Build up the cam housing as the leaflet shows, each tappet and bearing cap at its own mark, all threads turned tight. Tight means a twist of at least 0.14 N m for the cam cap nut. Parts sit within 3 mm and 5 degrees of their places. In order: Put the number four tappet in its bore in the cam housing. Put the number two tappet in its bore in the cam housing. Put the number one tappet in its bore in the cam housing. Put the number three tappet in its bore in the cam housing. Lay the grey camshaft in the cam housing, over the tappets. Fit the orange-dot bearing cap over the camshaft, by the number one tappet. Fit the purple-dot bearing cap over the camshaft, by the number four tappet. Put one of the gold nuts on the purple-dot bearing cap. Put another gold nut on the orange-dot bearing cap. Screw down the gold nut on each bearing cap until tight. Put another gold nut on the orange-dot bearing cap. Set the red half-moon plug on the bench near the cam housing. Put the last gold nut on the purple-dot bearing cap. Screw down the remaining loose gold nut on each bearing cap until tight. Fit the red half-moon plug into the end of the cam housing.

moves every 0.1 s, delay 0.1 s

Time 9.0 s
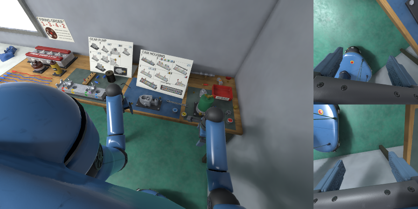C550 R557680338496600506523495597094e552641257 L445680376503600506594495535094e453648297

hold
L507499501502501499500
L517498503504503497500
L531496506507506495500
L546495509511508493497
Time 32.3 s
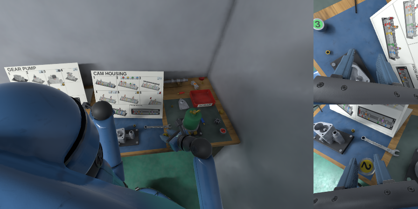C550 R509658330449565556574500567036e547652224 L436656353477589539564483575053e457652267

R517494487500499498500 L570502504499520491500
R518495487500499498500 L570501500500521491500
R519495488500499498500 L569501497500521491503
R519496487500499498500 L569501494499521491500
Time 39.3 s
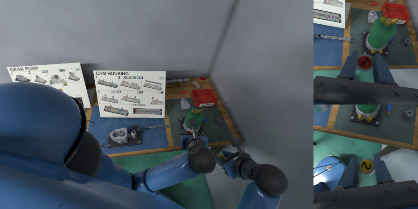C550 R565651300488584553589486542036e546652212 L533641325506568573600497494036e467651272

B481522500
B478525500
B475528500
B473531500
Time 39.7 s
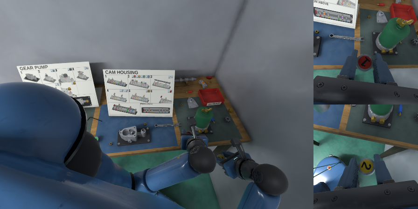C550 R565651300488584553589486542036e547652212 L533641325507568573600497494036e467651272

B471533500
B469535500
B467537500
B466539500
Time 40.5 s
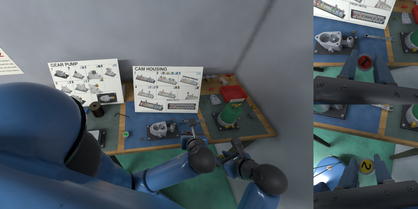C550 R565650300488584553589486542036e547652212 L533641325507568573600497494036e468651272

B464541501
B464541500
B465540499
B467538500
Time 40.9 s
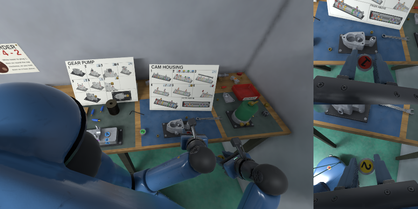C550 R565650300488584553589485542036e547652212 L533641325507568573600497494036e468651273

B468536500
B470534500
B472532500
B474529500
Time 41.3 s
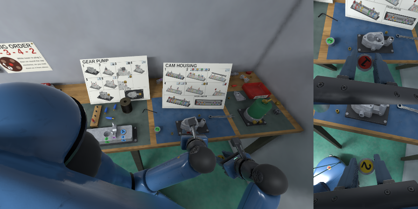C550 R565650300488584553589485542036e548652213 L534641325507568573600497494036e468651273

B476527500
B479524500
B482520500
B486516500
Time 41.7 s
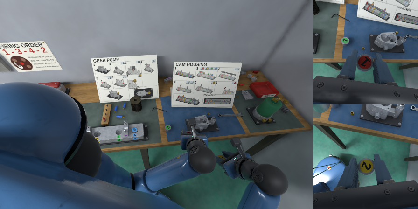C550 R565650300488584553589485542036e548652213 L534641325507568573600497494036e469651273

B489513500
B492510500
B495506500
hold
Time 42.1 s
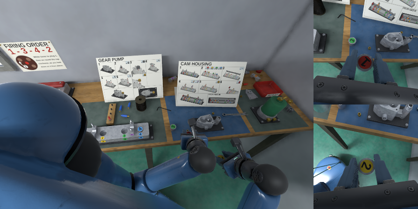C550 R565650300488584553589485542036e548652212 L534641325507568573600497494036e468651273

B498503500
B496506500
B494511500
B492515501
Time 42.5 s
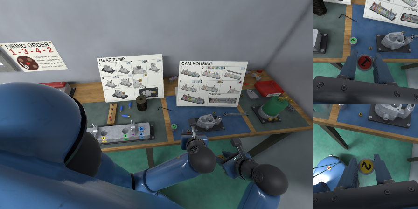C550 R564651300488584553589486542036e546652213 L533641325506568573600497494036e467651273

B489520500
B487524500
B486527500
B484530500
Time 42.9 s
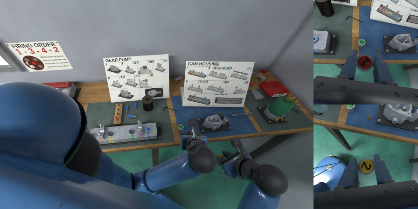C550 R565650300488584553589486542036e547652213 L533641325507568573600497494036e468651273

B482533500
B480536500
B479539500
B478542500
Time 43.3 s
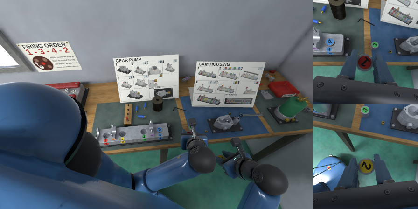C550 R565650300488584553589486542036e547652213 L533641325507568573600497494036e468651273

B477544500
B476545500
B475546500
B475546500
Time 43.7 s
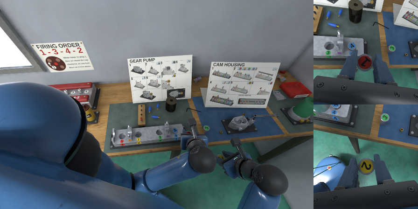C550 R565650300488584553589486542036e547652212 L533641325507568573600497494036e468651272

B474547500
B474548500
B474548500
B475546500
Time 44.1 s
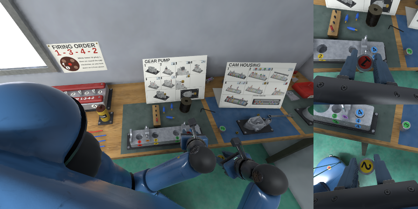C550 R565650300488584553589485542036e547652213 L533641325507568573600497494036e468651273

B476545500
B476544500
B477542500
B478540500
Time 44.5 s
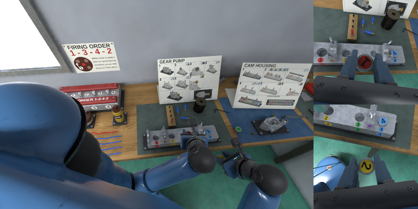C550 R565650300488584553589486542036e547652212 L533641325507568573600497494036e468651272

B480538500
B481535500
B483532500
B485529500
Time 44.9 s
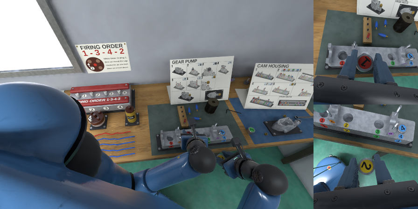C550 R565650300488584553589485542036e548652212 L534641325507568573600497494036e469651272

B487525500
B489521500
B491517500
B493513500
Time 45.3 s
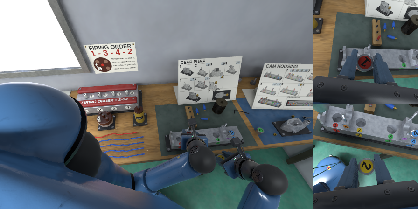C550 R565650300488584553589485542036e548652212 L534641325507568573600497494036e469651272

B495509500
B497504500
hold
hold
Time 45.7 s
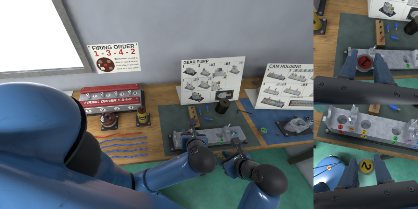C550 R565650300488584553589485542036e548652212 L534641325507568573600497494036e469651272

hold
hold
hold
hold
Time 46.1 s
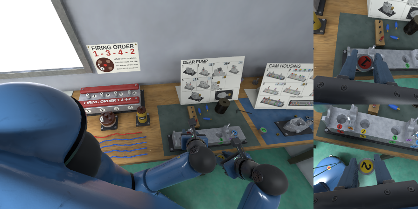C550 R565650300488584553589486542036e547652212 L533641325507568573600497494036e468651272

hold
hold
hold
R499499506502498501500 L499500500500501500500
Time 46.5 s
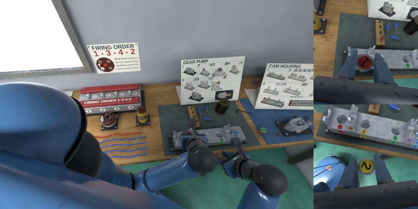C550 R565650300488584553589486542036e547652213 L533641325507568573600497494036e468651273

R496497513504496501500 L498499500500502501500
R494496522506494501500 L496499500500504501500
R492495531508491503500 L495499500500505501500
R490495539511490505500 L494500500500507501500
